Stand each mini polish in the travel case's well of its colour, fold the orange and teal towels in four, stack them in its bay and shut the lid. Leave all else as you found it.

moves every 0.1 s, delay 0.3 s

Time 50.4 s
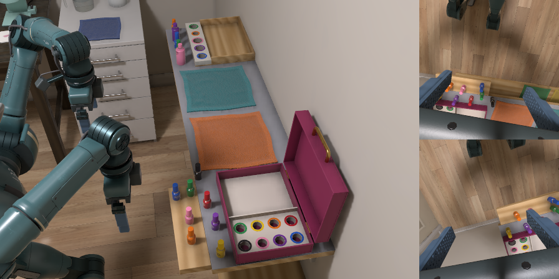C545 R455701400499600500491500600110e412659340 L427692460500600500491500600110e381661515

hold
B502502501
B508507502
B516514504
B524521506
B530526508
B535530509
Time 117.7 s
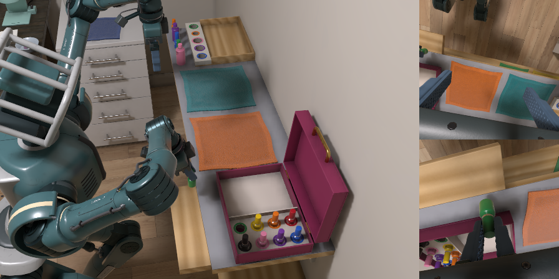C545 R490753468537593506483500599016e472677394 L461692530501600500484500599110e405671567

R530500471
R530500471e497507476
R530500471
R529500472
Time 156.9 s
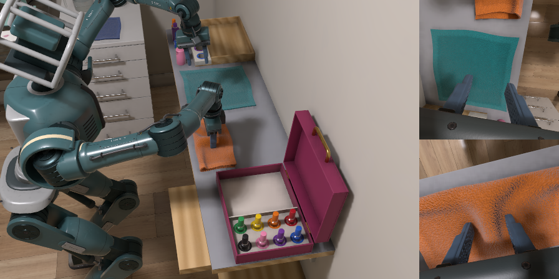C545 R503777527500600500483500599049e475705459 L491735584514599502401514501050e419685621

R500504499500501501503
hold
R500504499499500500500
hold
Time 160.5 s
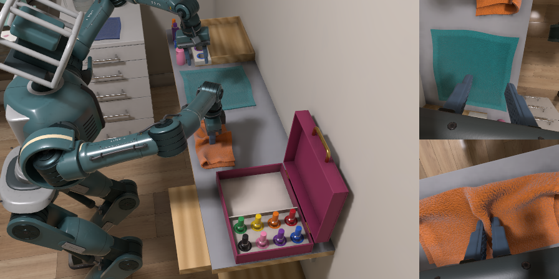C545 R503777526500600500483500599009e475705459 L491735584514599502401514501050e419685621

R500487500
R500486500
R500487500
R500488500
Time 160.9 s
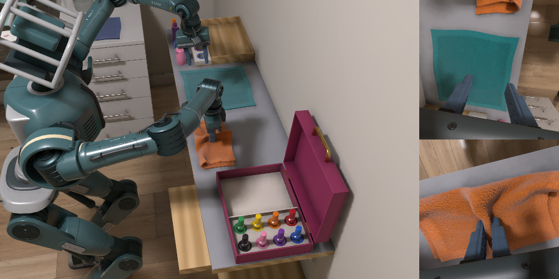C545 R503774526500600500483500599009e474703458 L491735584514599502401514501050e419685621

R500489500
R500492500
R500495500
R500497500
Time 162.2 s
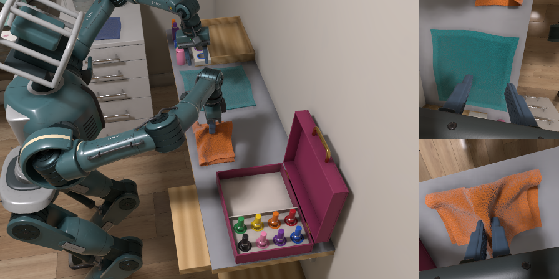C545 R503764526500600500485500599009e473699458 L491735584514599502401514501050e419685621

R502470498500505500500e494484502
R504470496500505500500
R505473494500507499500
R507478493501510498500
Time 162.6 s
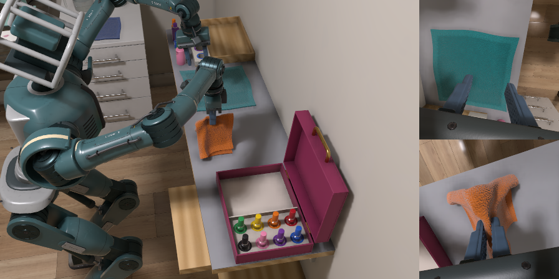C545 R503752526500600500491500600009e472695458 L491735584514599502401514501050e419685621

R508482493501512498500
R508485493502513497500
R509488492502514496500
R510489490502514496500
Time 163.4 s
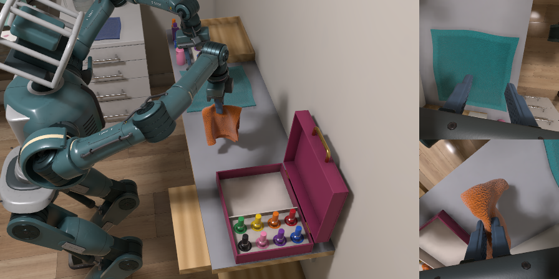C545 R510736519508600503524495597009e468686454 L491735584514599502401514501050e419685621

R514493483502514496500
R514494482502513496500
R513496482503513497500e496495488
R513497482504514497500
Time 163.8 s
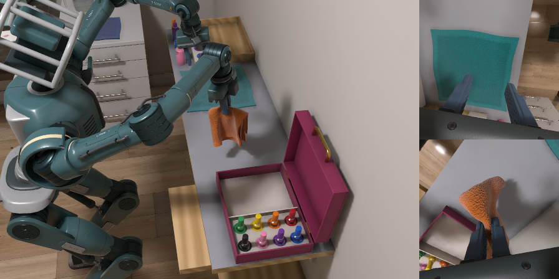C545 R516732513515599503543491590008e467683449 L491735584514599502401514501050e419685621

R513497481504514497500
R513498479504513498500
R514499477505513498500
R515500476505514498500
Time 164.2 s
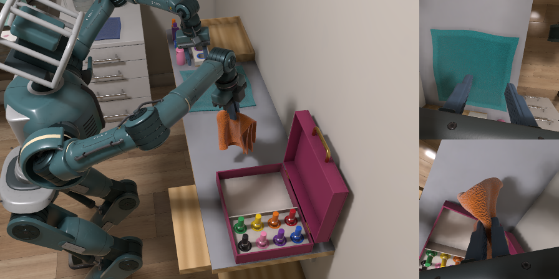C545 R521730505520598504560484578008e465682443 L491735584514599502401514501050e419685621

R516500475504514497500
R516500475504514497500
R516500475504513498500
R516500475505513498500
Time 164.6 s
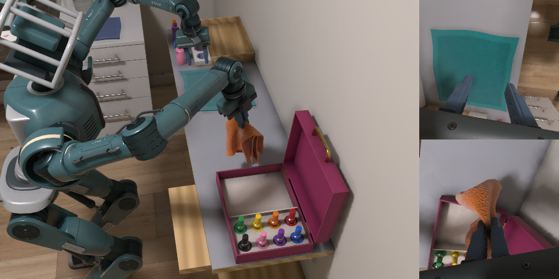C545 R528730495524597507574477563007e464683436 L491735584514599502401514501050e419685621

R516500475505514497500
R515499475504514497500
R515499475504514497500e496500490
R515500475504513497500e497500491
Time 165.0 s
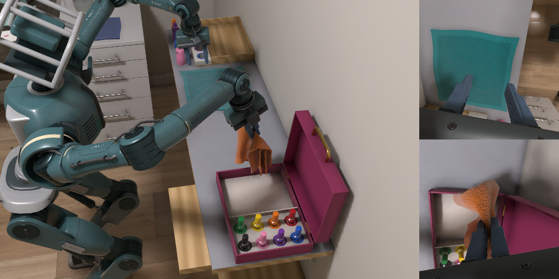C545 R534730485529596507583471548007e463684430 L491735584514599502401514501050e419685621

R514500478504512498500e498502493
R512500481504510498500
R508500487502507499500
R505499491501505499500
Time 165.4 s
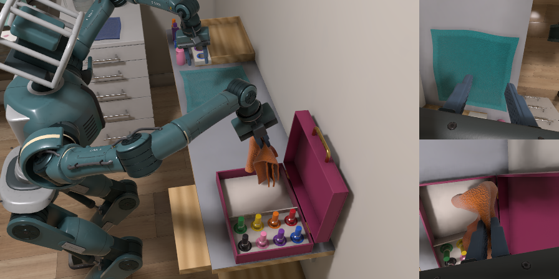C545 R541730473535594507590465526007e462685425 L491735584514599502401514501050e419685621

R503499496
hold
hold
hold
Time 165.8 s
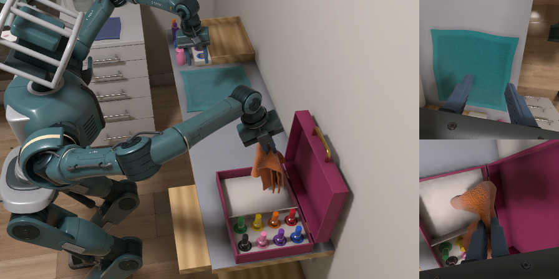C545 R544730467537593506591463516007e462686423 L491735584514599502401514501050e419685621

hold
hold
hold
R500500500501501500500
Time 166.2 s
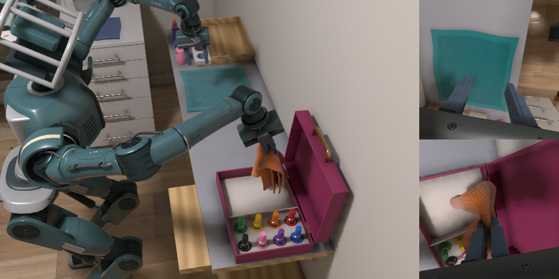C545 R545730467537593506591463516007e462686423 L491735584514599502401514501050e419685621

hold
hold
hold
hold
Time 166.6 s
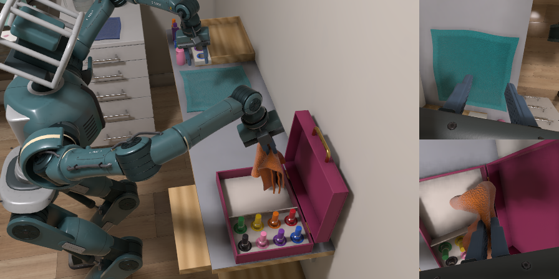C545 R545730467537593506591462515007e462686423 L491735584514599502401514501050e419685621

hold
hold
R500501500500500499500
R499502501500500497500
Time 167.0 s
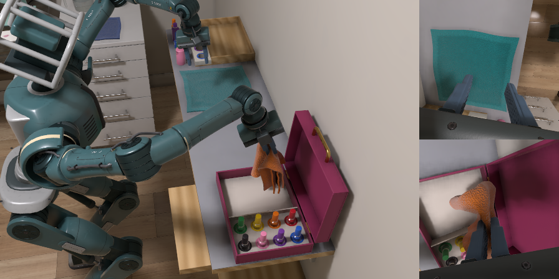C545 R545730467537593506591462515007e462686423 L491735584514599502401514501050e419685621

R499503500501500494500
R499504500502500492500
R499506500502501491500
R498507501502501489500
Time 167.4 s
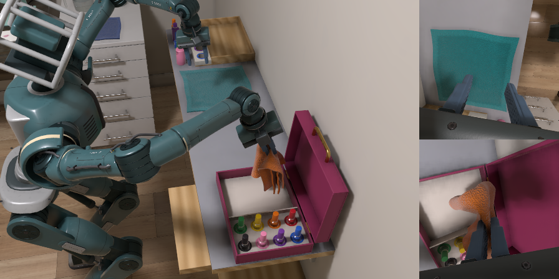C545 R544730468539592506591461515007e461686422 L491735584514599502401514501050e419685621

R497507502502500489500
R497508501502500489500
R498508501502500488500
R497509501502500488500
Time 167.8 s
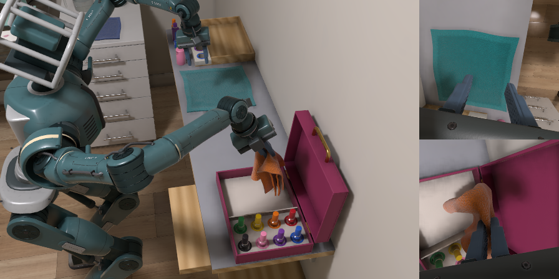C545 R544733468553584509583446514007e458687415 L491735584514599502401514501050e419685621

R497509500502500489500e495511485
R497509500502500489500e496514485
R497510500502500488500
R497510499502500488500
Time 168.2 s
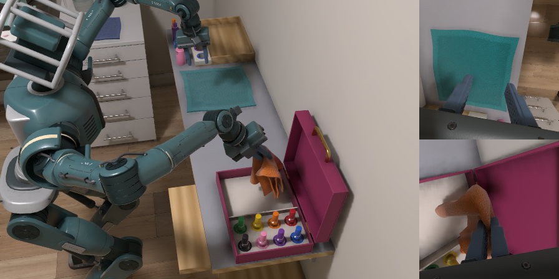C545 R542737468567574511573433512007e454688409 L491735584514599502401514501050e419685621

R496511499502500489500
R496512499502500489500
R496511500501500490500
R497508500501500491500
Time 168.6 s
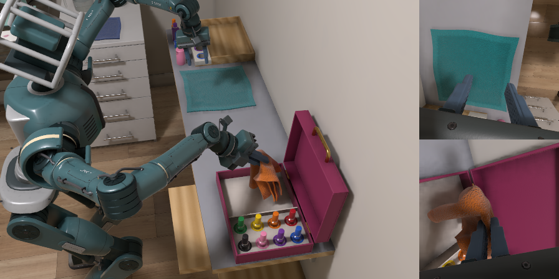C545 R541742468578561513560421510007e453694403 L491735584514599502401514501050e419685621

R498505500501500493500
R498504500501499496500
hold
R500500500500500499500
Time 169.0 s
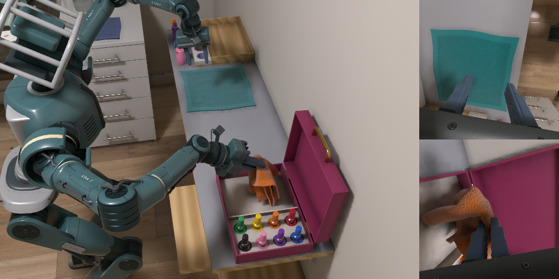C545 R539746468586549514549413508007e452700399 L491735584514599502401514501050e419685621

hold
hold
hold
hold
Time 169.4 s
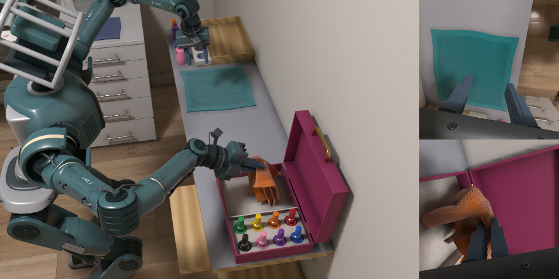C545 R539747468587547515546412508007e452702398 L491735584514599502401514501050e419685621

hold
hold
hold
hold
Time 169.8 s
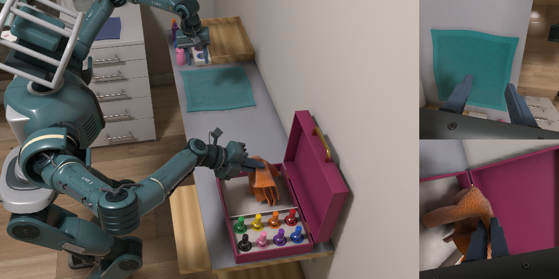C545 R539747468587547515546412508007e452702398 L491735584514599502401514501050e419685621

hold
hold
hold
hold
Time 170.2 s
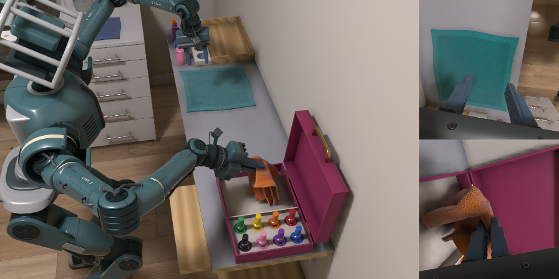C545 R539747468587547515546412508007e452702398 L491735584514599502401514501050e419685621

R502499500
R504498500
R507497501
R509496502
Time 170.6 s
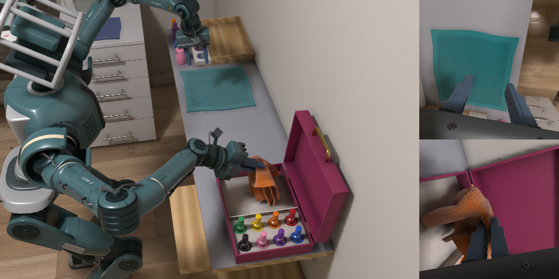C545 R539746468587547515546412508007e452702398 L491735584514599502401514501050e419685621

R512496502
R515497502e506494509
R515499503
R515500503
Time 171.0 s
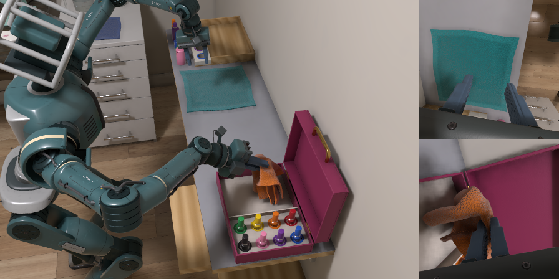C545 R542745469587547515546412508007e453701400 L491735584514599502401514501050e419685621

R513502502
R509503501
R500505500
R491507499
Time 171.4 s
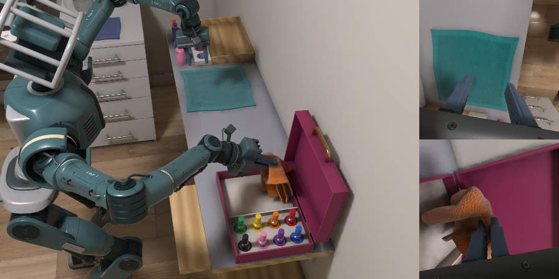C545 R549745470587547515546412508007e456700404 L491735584514599502401514501050e419685621

R486508497
R485507497500500501500
R485505498
R485504498500500501500
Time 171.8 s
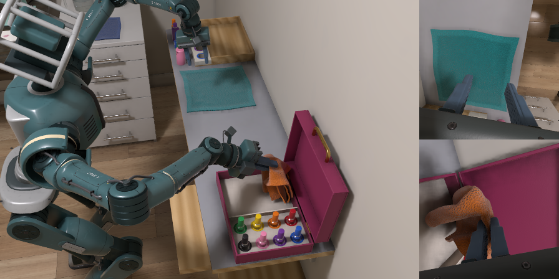C545 R548748470587547515546412508007e457701404 L491735584514599502401514501050e419685621

R485505497500500501500e494508491
R486505497499500502500e495508492
R486506497499500502500
R485507498500500502500
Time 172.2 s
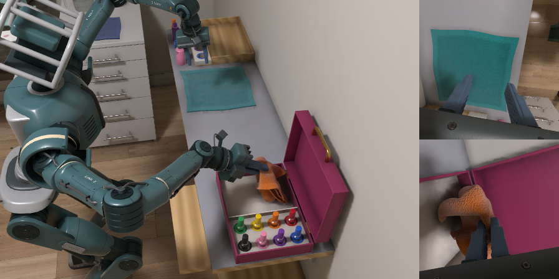C545 R541750468586549515548413508007e454703400 L491735584514599502401514501050e419685621

R486509497500500503500
R487509498499500503500
R487510498499500503500
R487511498500500503500
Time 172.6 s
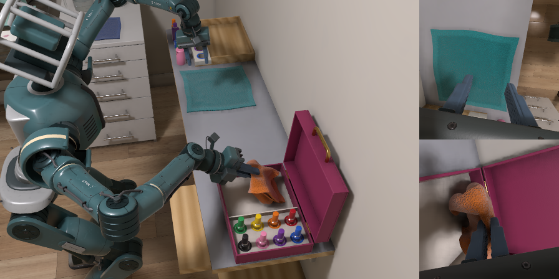C545 R535753467585551514551414508007e452705397 L491735584514599502401514501050e419685621

R489512498500500504500
R489513498499500505500
R490514498499500505500
R491515498499500505500
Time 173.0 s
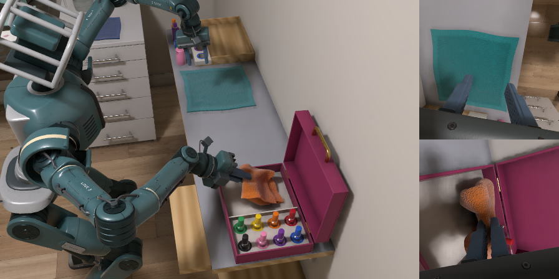C545 R529757466582555514555417509007e450707395 L491735584514599502401514501050e419685621

R492516498499500506500
R493516499499500506500
R495514499499500505500
R496512500499500505500
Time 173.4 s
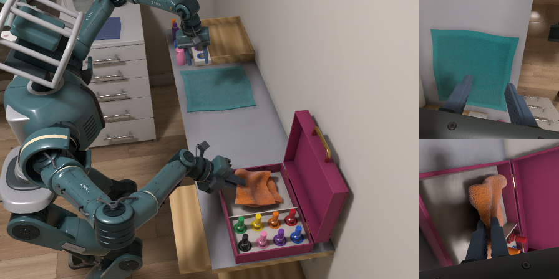C545 R525763466578561513560420510007e449708394 L491735584514599502401514501050e419685621

R497509500499500504500
R498506500e501505500
R499503500500500501500
hold
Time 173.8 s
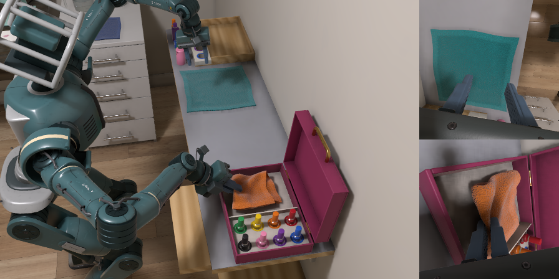C545 R523769465573567512566426511007e450709395 L491735584514599502401514501050e419685621

hold
hold
R502498500500500500511
R504496500500500500521
R505495501
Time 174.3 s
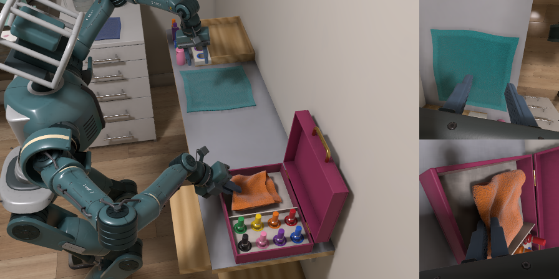C545 R522770465572568512567427511007e450710395 L491735584514599502401514501050e419685621

R504494501
R500494500
R496493499
R491491499
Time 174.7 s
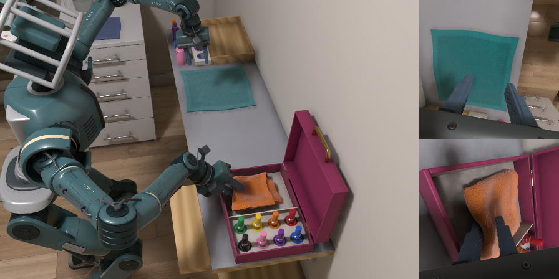C545 R524769465572568512567427511026e451710395 L491735584514599502401514501050e419685621

R488489498
R486487497500500501500
R485484497499500502500
R486481498499500505500
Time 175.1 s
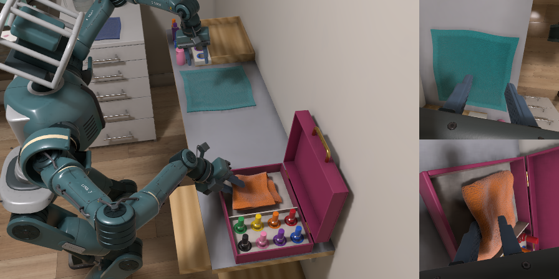C545 R522766465572568512567427511028e449709394 L491735584514599502401514501050e419685621

R488479501499500508500
R492478503498500511500
R495476507497500513506
R497477513497500514500e512475519
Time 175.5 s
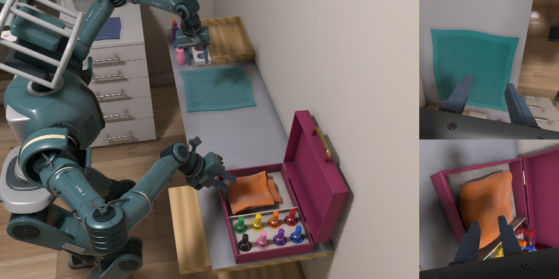C545 R516759464570571512570429512028e445707391 L491735584514599502401514501050e419685621

R498480518498500514507
R499483523498500514500
R499487528498500513506
R499491530498500513500
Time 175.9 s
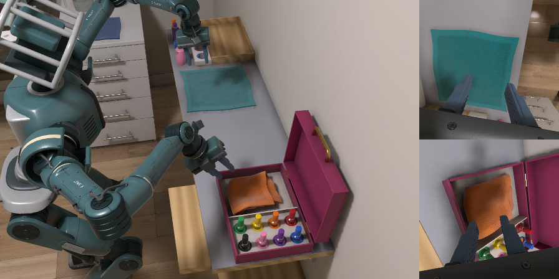C545 R513749467555583509582444514034e448698396 L491735584514599502401514501050e419685621

R499494530498500514506
R500496527498500513500
R500497523498500511500
R499499517498500509500
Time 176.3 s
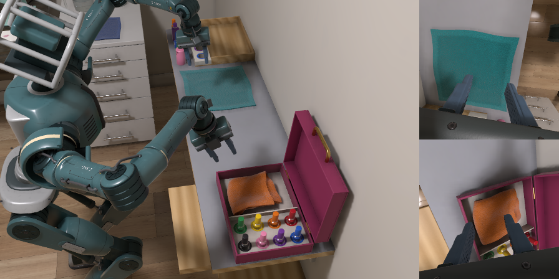C545 R513742479537593506591462516046e456691409 L491735584514599502401514501050e419685621

R499500511499500507500
R500500505
R500500501500500501500
hold
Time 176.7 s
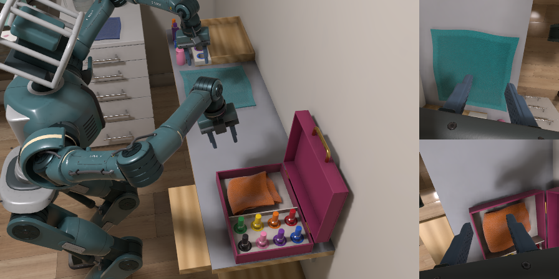C545 R513741488522598504596478516052e463689422 L491735584514599502401514501050e419685621

hold
R502501501 L502502497
R503502502500500501503 L505503493500499501503
R505504504499500502500 L509505488500497502500
R506505506499500503500 L512507484499497502500
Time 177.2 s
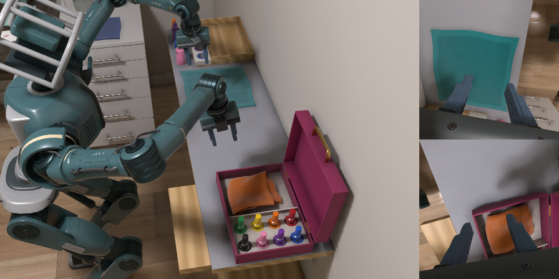C545 R512741490517599503597483517052e464689424 L491735584514599502401514501050e419685621

R508506508499500504500 L515509480499497503500
R509506509500500504503 L517511478499496504504
R510507509500500504500 L518512476499495503500
R510507509499500504500 L518511475499495503500
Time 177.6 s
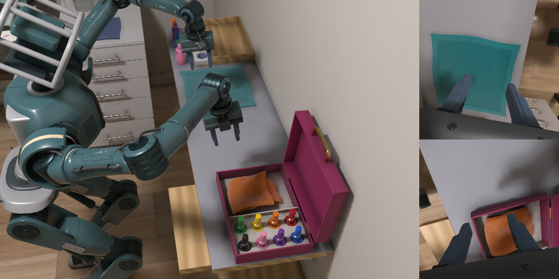C545 R514743492514599502598486517055e466690428 L495737579512599502401512498053e424685617

R510507509499500504500 L518510476499496503500
R510506509499500504503 L518511477499496503504
R509506508499500504500 L516510479499496503500
R507505507500500503500 L513508482499496502500
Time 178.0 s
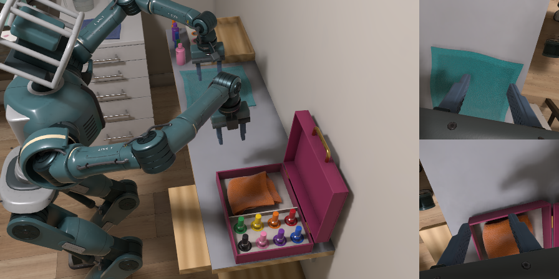C545 R519745496507600501598492517058e469692435 L503742569506600501401506491057e434687607

R505504505500500502500 L509506487500497501500e510502483
R503502503 L506504491500499501500
R501501501500500501500
hold
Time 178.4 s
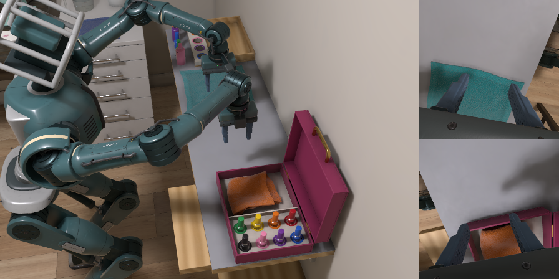C545 R522748499501600500599499517061e472695443 L510746560501600499401501485061e443690597

hold
hold
B500501500
B500504500
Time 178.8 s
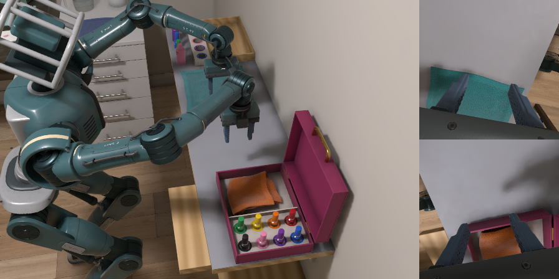C545 R523749500500600500599500517061e472696445 L511747558500600499401500484061e445690594

B500508500
B500512500
B500516500
B500520500
B500524500
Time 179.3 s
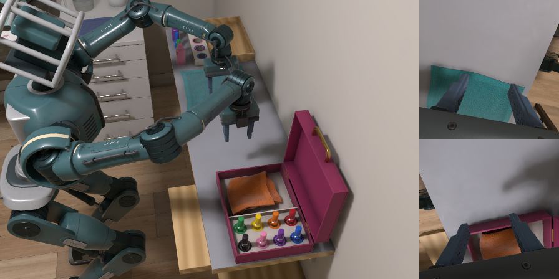C545 R523749502500600500599500517061e472696447 L511747559500600500401500484061e444690595

B500527500
B500530499
B500532499
B500534500
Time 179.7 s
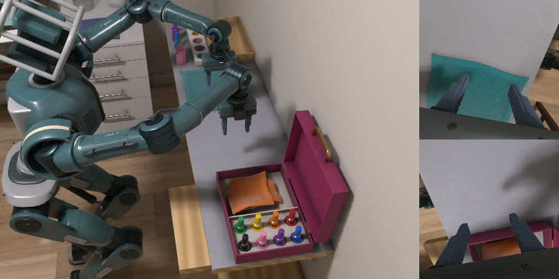C545 R521749510500600500599500517061e470696455 L509747568500600500401500484061e443690604

B500535500
B500536500
B500537500
B500538500
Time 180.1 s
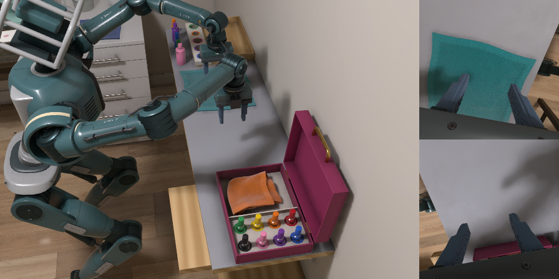C545 R519749522500600500599500517061e468696469 L507747579500600500401500484061e441690617

B500538500
B500537500
B500535499
B500533499
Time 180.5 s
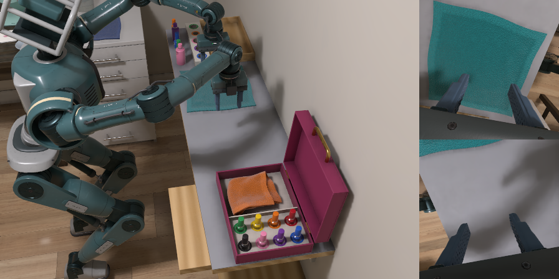C545 R516749540500600500599500517061e465696485 L504747597500600499401500484061e438690634

B500531500
B500529500
B500526500
B500523500
